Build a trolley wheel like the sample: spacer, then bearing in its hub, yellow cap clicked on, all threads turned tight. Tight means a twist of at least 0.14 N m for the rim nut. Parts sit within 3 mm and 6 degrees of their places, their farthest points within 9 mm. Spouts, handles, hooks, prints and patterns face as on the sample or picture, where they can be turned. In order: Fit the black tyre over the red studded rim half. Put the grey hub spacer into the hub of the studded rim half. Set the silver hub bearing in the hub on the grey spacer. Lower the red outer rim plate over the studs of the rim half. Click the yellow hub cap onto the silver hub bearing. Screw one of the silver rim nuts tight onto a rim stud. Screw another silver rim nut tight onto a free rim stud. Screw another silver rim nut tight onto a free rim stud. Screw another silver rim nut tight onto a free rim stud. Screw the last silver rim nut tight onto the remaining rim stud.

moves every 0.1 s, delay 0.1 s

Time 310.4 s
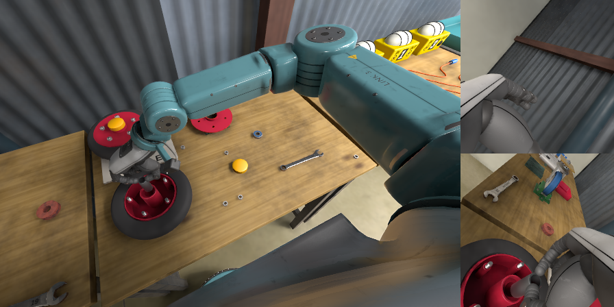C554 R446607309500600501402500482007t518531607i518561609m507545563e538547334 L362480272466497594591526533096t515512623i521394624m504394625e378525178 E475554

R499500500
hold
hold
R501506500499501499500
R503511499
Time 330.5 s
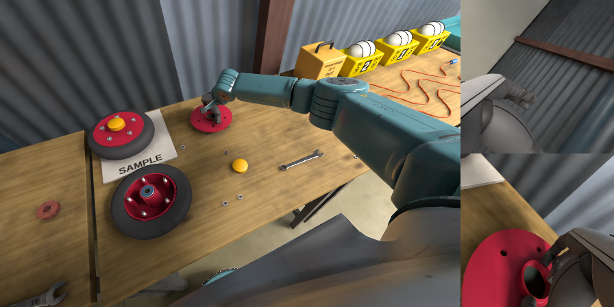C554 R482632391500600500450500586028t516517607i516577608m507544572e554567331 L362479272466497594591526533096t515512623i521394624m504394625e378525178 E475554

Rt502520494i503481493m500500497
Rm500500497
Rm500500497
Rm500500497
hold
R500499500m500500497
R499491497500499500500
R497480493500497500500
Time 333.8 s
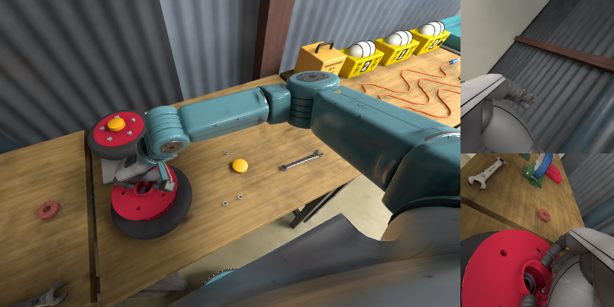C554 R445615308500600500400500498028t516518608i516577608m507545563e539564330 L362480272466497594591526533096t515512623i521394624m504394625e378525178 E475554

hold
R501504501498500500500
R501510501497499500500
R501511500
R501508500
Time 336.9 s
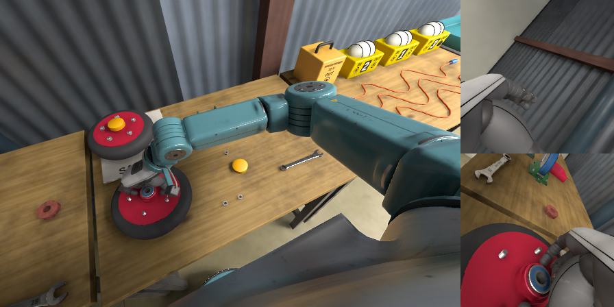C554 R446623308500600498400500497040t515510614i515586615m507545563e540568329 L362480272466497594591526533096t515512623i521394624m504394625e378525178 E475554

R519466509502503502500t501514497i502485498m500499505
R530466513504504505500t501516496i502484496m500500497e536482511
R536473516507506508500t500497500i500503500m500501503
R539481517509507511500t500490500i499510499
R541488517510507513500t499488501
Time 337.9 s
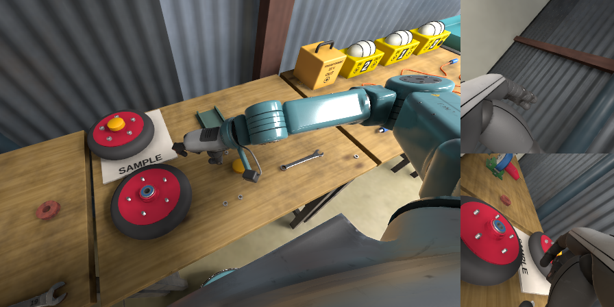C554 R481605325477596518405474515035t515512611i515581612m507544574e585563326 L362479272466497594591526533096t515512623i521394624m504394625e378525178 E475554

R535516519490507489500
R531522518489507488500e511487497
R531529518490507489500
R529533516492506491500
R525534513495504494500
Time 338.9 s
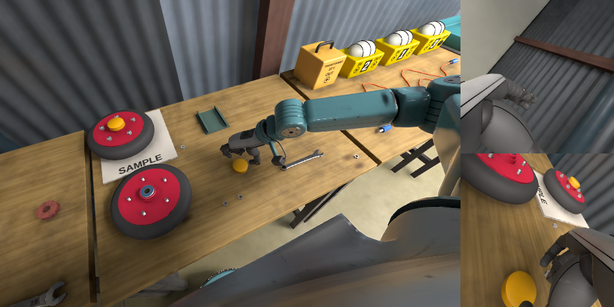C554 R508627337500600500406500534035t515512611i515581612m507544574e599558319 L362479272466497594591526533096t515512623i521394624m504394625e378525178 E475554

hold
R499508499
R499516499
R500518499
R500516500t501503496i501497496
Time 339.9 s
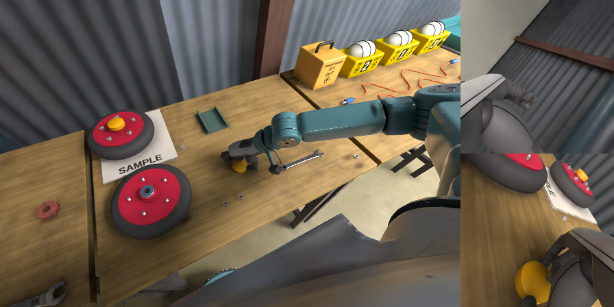C554 R508636337500600500406500534029t516517607i516578608m507544574e597562319 L362479272466497594591526533096t515512623i521394624m504394625e378525178 E475554

Rt500514498i502485496
Rt501516497i502484495m500500497
Rt502517495i503483494m500500497
Rm500500497
Rm500500497
Rt500517495m500500497
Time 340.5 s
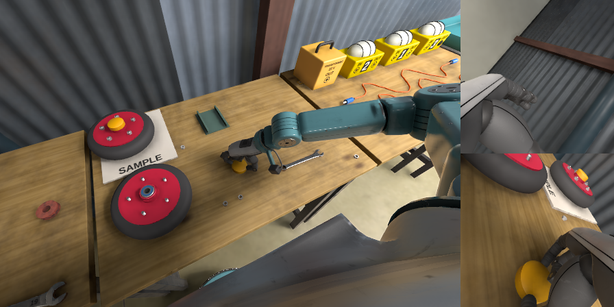C554 R508636337500600500406500534028t517518607i516577607m507544570e597562319 L362479272466497594591526533096t515512623i521394624m504394625e378525178 E475554

hold
Rm500500497
R499496499
R495485498501500501500t500516495m500500497
R488470495502500503500
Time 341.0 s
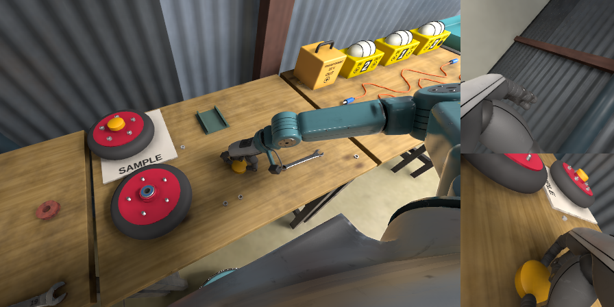C554 R508636337501600499406501534027t517518607i516577607m507544565e597562319 L362479272466497594591526533096t515512623i521394624m504394625e378525178 E475554

R481460490504500505500e499489504
R476460487507500507500m500501499e497494504
R474465485509500511500
R472473484511500514500
R469479482512500515500
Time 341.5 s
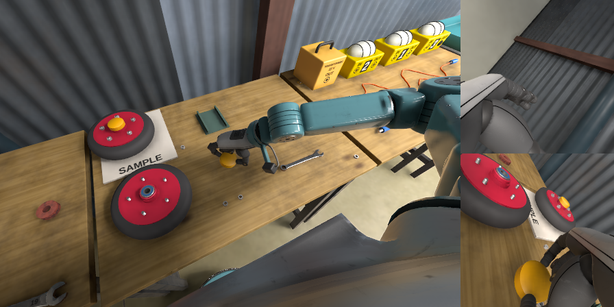C554 R497618332490599509407487533028t517518608i516577607m507545563e597560320 L362479272466497594591526533096t515512623i521394624m504394625e378525178 E475554

R462484480509500511500
R455489478503500505500
R450494478497500497500
R450499479493500491500e430509521
R451501479490500487500e426499519
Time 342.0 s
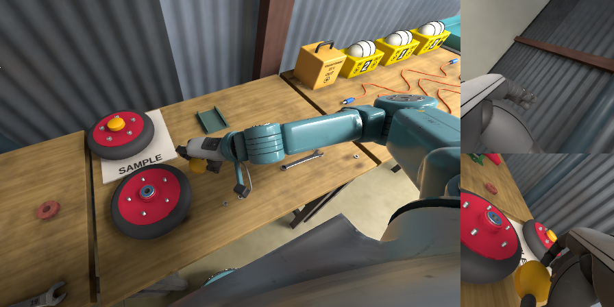C554 R476611322477596519409472532028t517518608i516577607m507545563e581572324 L362479272466497594591526533096t515512623i521394624m504394625e378525178 E475554

R452503479488500486500
R454504479490500487500
R457505480493500491500
R464506484496500495500
R475505489498500498500
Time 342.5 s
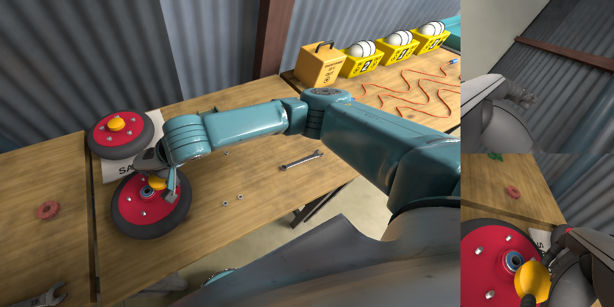C554 R453613311499600502406498534028t517518608i516577607m507545563e545571328 L362479272466497594591526534096t515512623i521394624m504394625e378525178 E475554

R486503493
hold
hold
hold
R501507501500500498500
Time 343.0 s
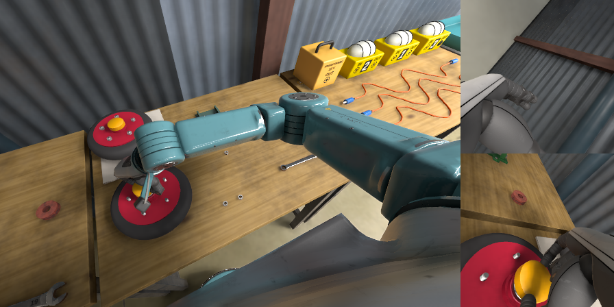C554 R446614308501600500406501534028t517518608i516577607m507545563e536572326 L362479272466497594591526533096t515512623i521394624m504394625e378525178 E475554

R501513501499500497500
R500513500499500497500
R500509500e499500500
R500508500
R501508501
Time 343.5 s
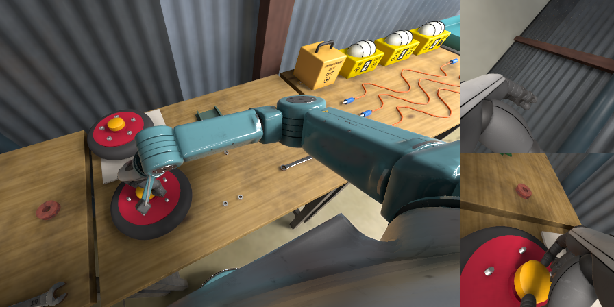C554 R446619308504600499406504534028t517518608i516577607m507545563e536573326 L362479272466497594591526533096t515512623i521394624m504394625e378525178 E475554

R501508500
R501509500
hold
hold
R501509500500500499500
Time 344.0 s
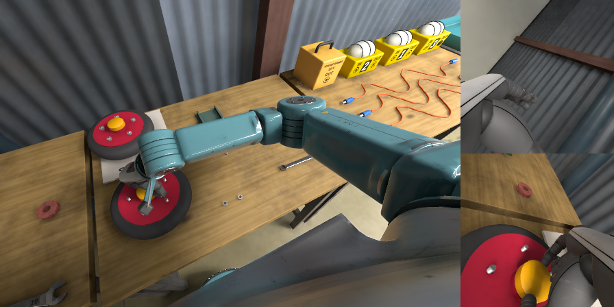C554 R446620308503600499406503534028t517518607i516577607m507545563e536574326 L362479272466497594591526533096t515512623i521394624m504394625e378525179 E475554

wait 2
R501504500t500509498i501491498
R501500500t500500501i500499500
R501499500t500499500i500501500
R501499500t500498500i500502501
R500494500t500498501i500502503
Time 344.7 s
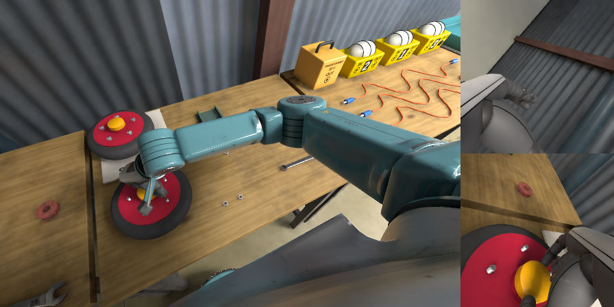C554 R446620308504600499406504534030t517517607i516579607m507545563e536574325 L362479272466497594591526533096t515512623i521394624m504394625e378525178 E475554

R500489500t499497503i499502505
R499489500500500502500t499495505i499504507m500499504
R499492500501500504500t499496505i499502504m500500506
R499496500t499497503m500500506
Rm500500506
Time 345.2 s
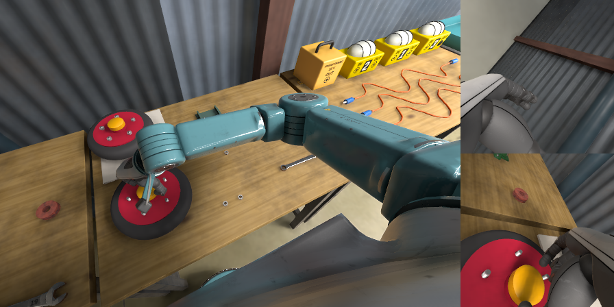C554 R446616308501600500406501534037t516511612i515583614m507544567e536573326 L362479272466497594591526533096t515512623i521394624m504394625e378525178 E475554

Rm500499505
Rt501507493i501495493m499499505
Rt502512493i502489493
Ri502489495
Rt501509498i501490499
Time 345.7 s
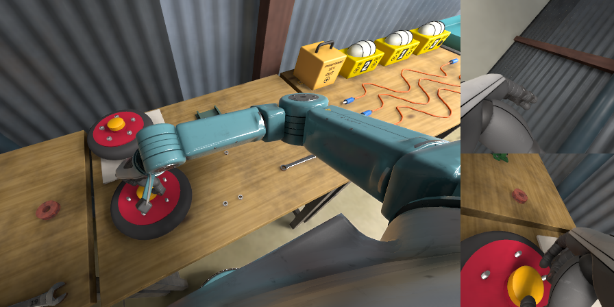C554 R446616308501600500406500534025t516519607i516575608m506544574e537573326 L362479272466497594591526533096t515512623i521394624m504394625e378525178 E475554

Rt500502500i500495500
Ri500497500
Rt500499500
Rt500502500
Rt500501499i500498499
Rt500506498i501493497m501500498
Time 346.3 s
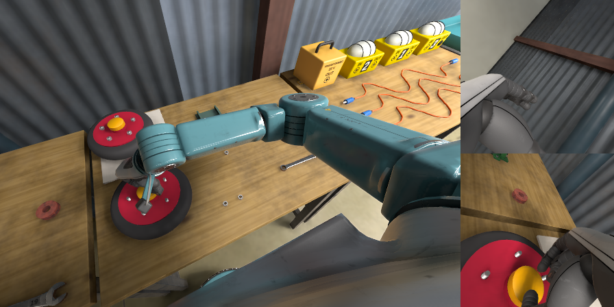C554 R446616308501600500406500534017t517524607i517568608m506544574e537573326 L362479272466497594591526533096t515512623i521394624m504394625e378525178 E475554

Rt500501500i500499500m501500500
Rt501506499i501495499m500500498
Rt500499501i499503502m500500501
hold
Rt500498501
hold
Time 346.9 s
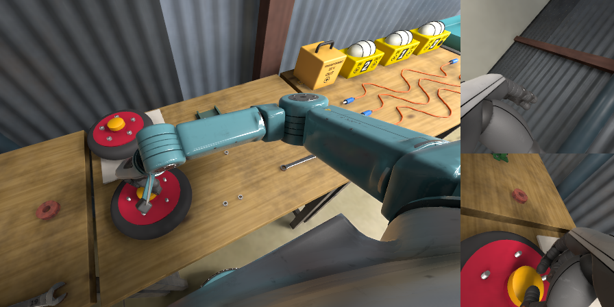C554 R446616308501600500406500534012t517527606i517566608m506543574e537573326 L362479272466497594591526533096t515512623i521394624m504394625e378525178 E475554

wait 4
R500501500
R500505500
R500508500
R500508500
R500508500
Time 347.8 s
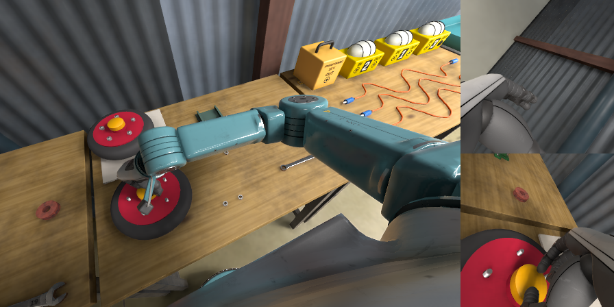C554 R445618308500600500406500534014t517527607i517567608m506543574e537573326 L362479272466497594591526533096t515512623i521394624m504394625e378525178 E475554

R501510500
R501513500499500500500i500501501
R501516500
R502517500i500502502
Rt501498503i499503503
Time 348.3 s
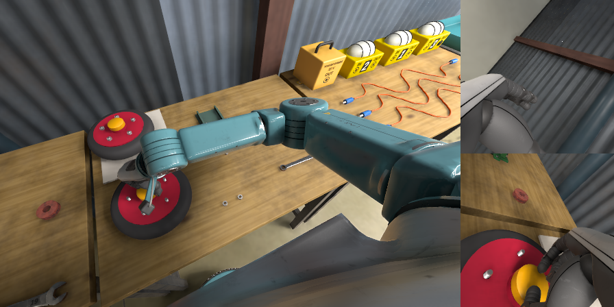C554 R445619308498600500406498534011t517528604i518566605m506543574e537575326 L362479272466497594591526533096t515512623i521394624m504394625e378525179 E475554

R502516500500500498500t501497503
R502515500i499504504
Rt502496504i499505505
R503513500
R503503501i498506505
R506492503500501498500t502495505i498506506e502492504
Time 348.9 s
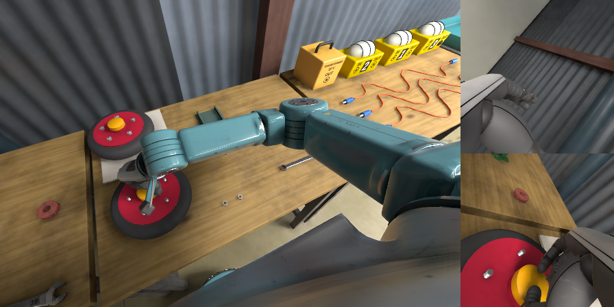C554 R445619308499600500406499534011t517528605i518565606m506543574e537575325 L362479272466497594591526533096t515512623i521394624m504394625e378525179 E475554

R517482512500505499500t502495504i498506505e513487509
R528475521500508500500t500502500i500499500
R538476527500510500500t499506497i501493496m500500499
R542481529500511500500t499504498i501495497m499500500
R544486528500513500500t499504498i501494497m500500499
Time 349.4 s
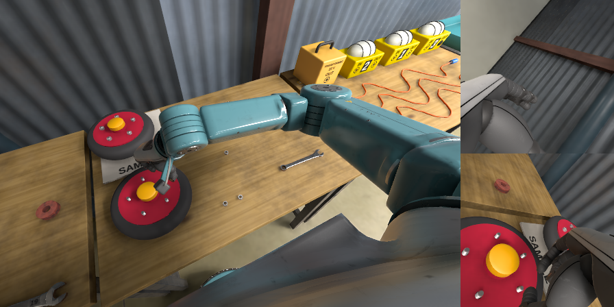C554 R458609317500600500411500545013t518528607i517567609m506543574e547570329 L362479272466497594591526533096t515512623i521394624m504394625e378525178 E475554

R545488526500514499500t500507497i501492496m500500497
R547490524500515499500t501512495i502487494e544488500
R549491523500515499500t500498501i500503501m500500501
R550493521500516500500t500494502i499507503
R551495519499516500500
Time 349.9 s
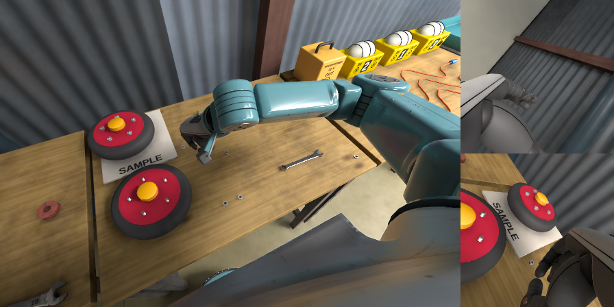C554 R482603330500600500425500566002t518534604i519559605m506543572e570565330 L362480272466497594591526533096t515512623i521394624m504394625e378525178 E475554

R551496518500516499500
R552497516500515499500m500500501
R552499514500515500500
R553499514500516500500
R553500513500517499500
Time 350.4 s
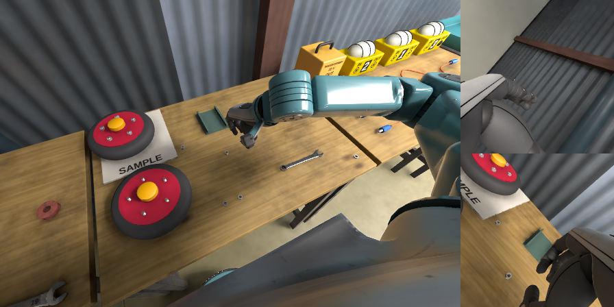C554 R509602338499600500447500585011t518528606i518566608m506543574e594560322 L362480272466497594591526533096t515512623i521394624m504394625e378525178 E475554

R553500513500517499500
R552500513500517500500
R553501513500518500500
R553503511500518499500
R553504510500518499500
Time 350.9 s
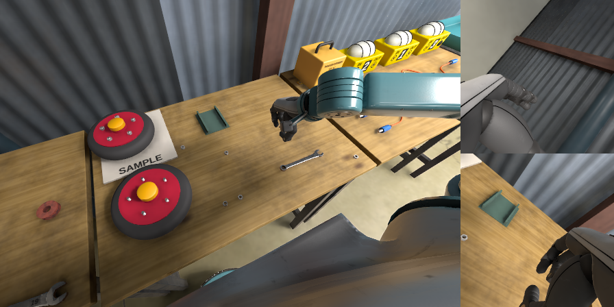C554 R537602345500600500475500597011t518528606i518566608m506543574e614549306 L362480272466497594591526533096t515512623i521394624m504394625e378525178 E475554

R553507509500518500500
R553509508500517500500
R553512507500517500500e512482473
R553514505500517499500
R552517504500516500500
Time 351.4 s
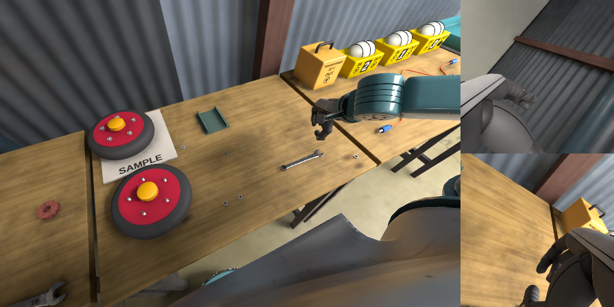C554 R564606349500600500507500600011t518528606i518566608m506543574e624536291 L362479272466497594591526533096t515512623i521394624m504394625e378525178 E475554

R551519502500515500500
R550522500500514500500
R549523499500514499500
R548526497500513499500
R546527496500511500500
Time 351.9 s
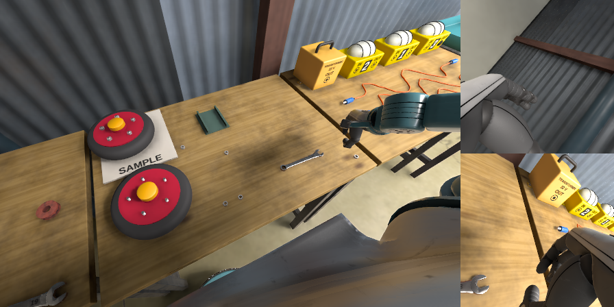C554 R591617349500600500533500595011t518528606i518566608m506543574e626530281 L362479272466497594591526533096t515512623i521394624m504394625e378525178 E475554

R542526495500509500500
R535522496500507499500
R525517497500505499500
R516511498
R508505499500501500500
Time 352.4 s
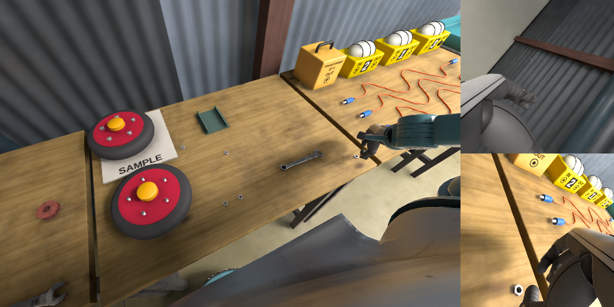C554 R609628347500600500545500589011t518528606i518566608m506543574e627530280 L362479272466497594591526533096t515512623i521394624m504394625e378525178 E475554

hold
hold
hold
R497507501
R494515501
R494518500
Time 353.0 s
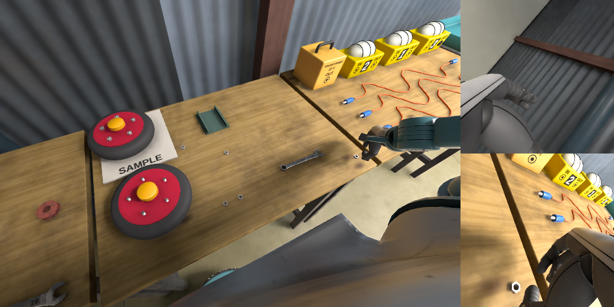C554 R610630347500600500545500589011t518528606i518566608m506543574e627531281 L362479272466497594591526533096t515512623i521394624m504394625e378525178 E475554

R496517500t500503500i500497500
R498513500t500505500i500495500
R499510500
R500505500i501495500
Ri501495500
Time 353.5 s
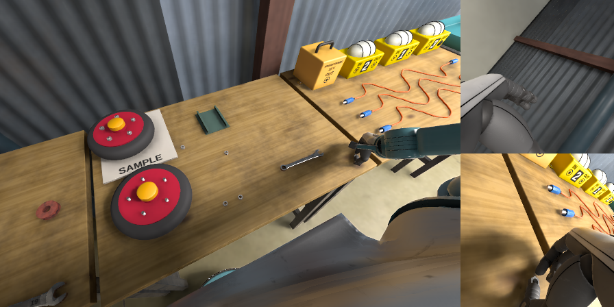C554 R608638347500600500545500589006t518532606i518562608m506543574e626535286 L362479272466497594591526533096t515512623i521394624m504394625e378525178 E475554

Rt500501500i501495500
Ri500497500
Rt500500499i500499499m500500499
Rt500503498i500497498m500500497
Rt501505497i501495497
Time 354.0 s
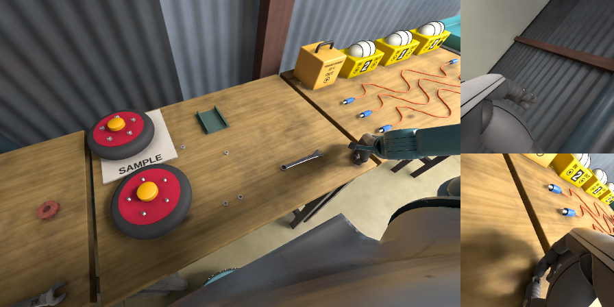C554 R608638347500600500545500589003t518533606i519558608m506543574e626536286 L362479272466497594591526533096t515512623i521394624m504394625e378525178 E475554

Rm500500497
Rt500506498i501494497m500500497
Rt500506498i501493497m500500497
Rm500500497
Rm500500497
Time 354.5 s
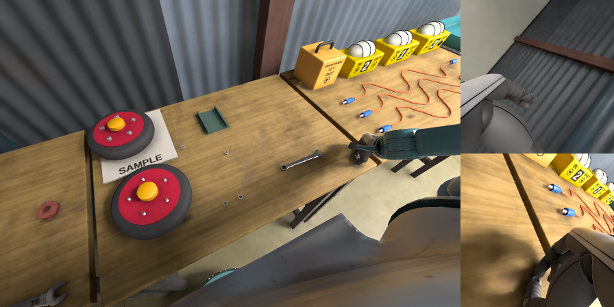C554 R608638347500600500545500589002t518534606i518558608m506543570e626536286 L362479272466497594591526533096t515512623i521394624m504394625e378525178 E475554

hold
R497496500500499500500m500500497
R492487500500497500500
R481477501500494500500m500500497
R468471502500492500500e502495492
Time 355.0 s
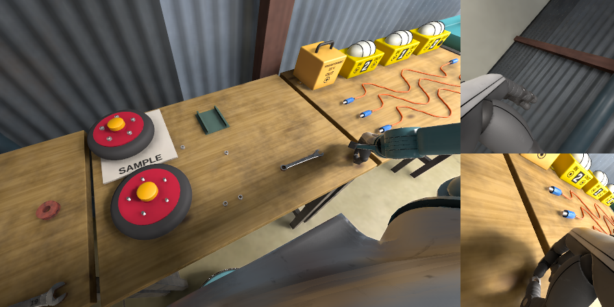C554 R606636347500600500543500590002t518534606i518557608m506543565e626534285 L362479272466497594591526533096t515512623i521394624m504394625e378525178 E475554

R458469502500490500500
R454469502500487500500t500506497m500501499
R452471500500485500500
R451473499500483501500
R451476497500482501500
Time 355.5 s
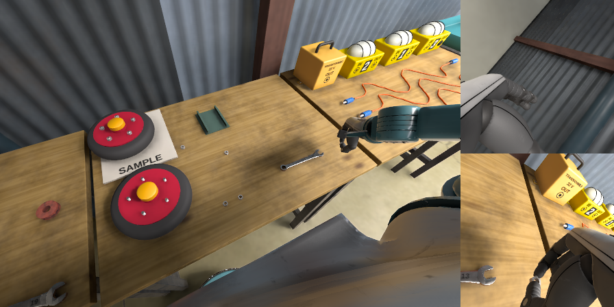C554 R586620348501600500525500597002t518534606i518557608m506544563e626532283 L362479272466497594591526533096t515512623i521394624m504394625e378525178 E475554

R452479496500481500500
R453482495500481500500
R453484494500481501500
R455487493500481501500
R456490491500481500500
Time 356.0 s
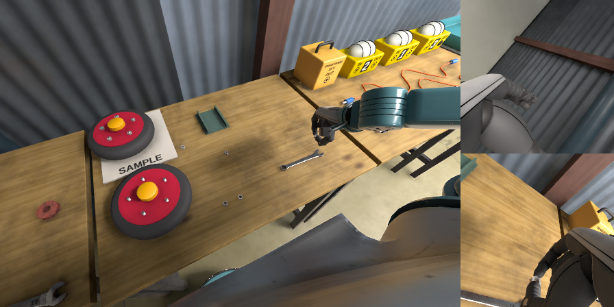C554 R561610345500600500492500600002t518534606i518557608m506544563e624536289 L362479272466497594591526533096t515512623i521394624m504394625e378525178 E475554

R456492491500481500500
R456494490499481500500
R456496489499481500500
R457497488500481501500
R457498487500481501500
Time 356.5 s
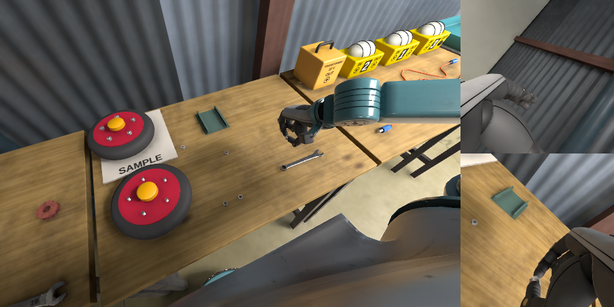C554 R538606340501600500458501591002t518534606i518557608m506544563e618545300 L362479272466497594591526533096t515512623i521394624m504394625e378525178 E475554

R457499486500481501500e476517526
R456500486500481500500
R456500486500481500500
R455501486500482500500
R454500485500482501500
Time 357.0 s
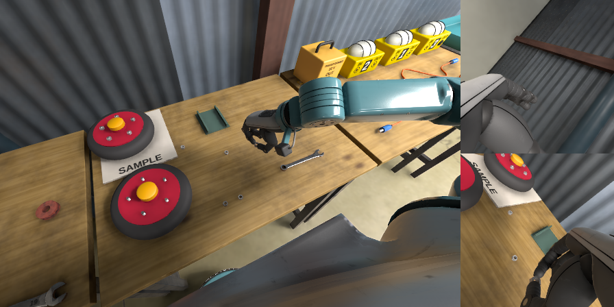C554 R515605333500600500430500571002t518534606i518557608m506544563e606554314 L362479272466497594591526533096t515512623i521394624m504394625e378525178 E475554

R454501484500481501500
R454502483500481500500
R454503482500481500500e457510519
R454504480500481500500e456508516
R453505478500481501500e455509513
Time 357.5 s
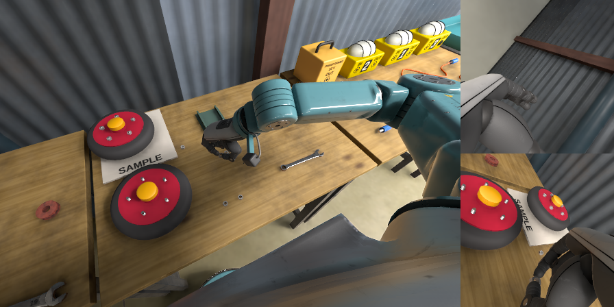C554 R491606325501600500410500544002t518534606i518557608m506544563e585562326 L362479272466497594591526533096t515512623i521394624m504394625e378525178 E475554

R453507476500481501500e453510510
R453509474500482500500
R454510473500482500500
R454512470500483501500
R455513469500484501500
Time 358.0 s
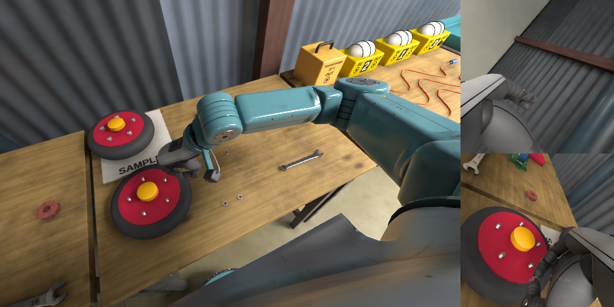C554 R467610312501600500401501512002t518534606i518557608m506544563e560567330 L362479272466497594591526533096t515512623i521394624m504394625e378525178 E475554

R459514469500486500500
R465513472500489500500
R473511477500492501500e471504493
R482507484500495501500
R490504492
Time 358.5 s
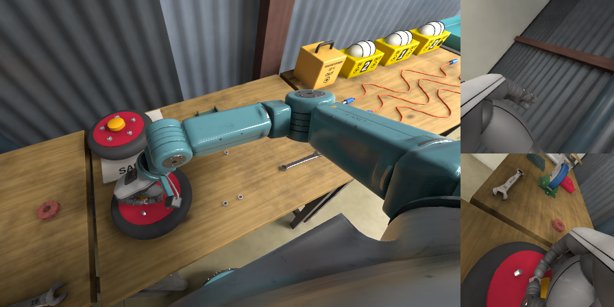C554 R447617298501600500401501489002t518534606i518557608m506544563e538571327 L362479272466497594591526533096t515512623i521394624m504394625e378525178 E475554

R496501497
hold
hold
hold
R501507498
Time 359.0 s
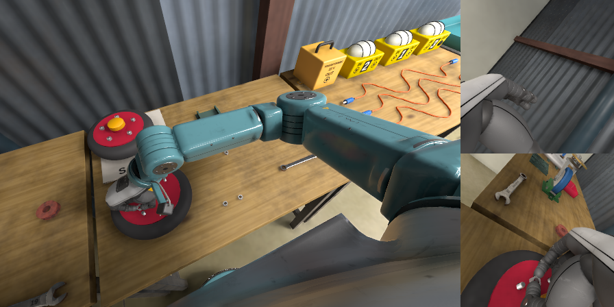C554 R444618296500600500401500487002t518534606i518557608m506544563e535572326 L362479272466497594591526533096t515512623i521394624m504394625e378525178 E475554

R501512496
R501513497500501500500
R500510499
R500508500
R500507500
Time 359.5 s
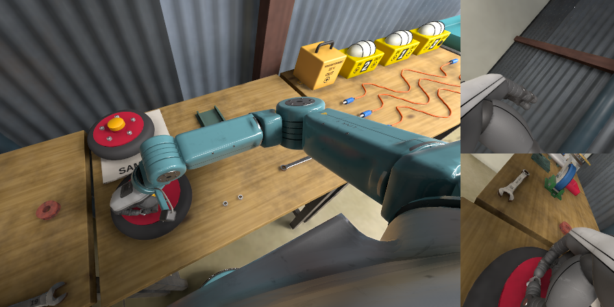C554 R445623295500600500401500488002t518534606i518557608m506544563e536574325 L362479272466497594591526533096t515512623i521394624m504394625e378525178 E475554

hold
hold
hold
R500500500
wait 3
R501501500500515500500
R501502500500531500500t500507496i502492495m500501500
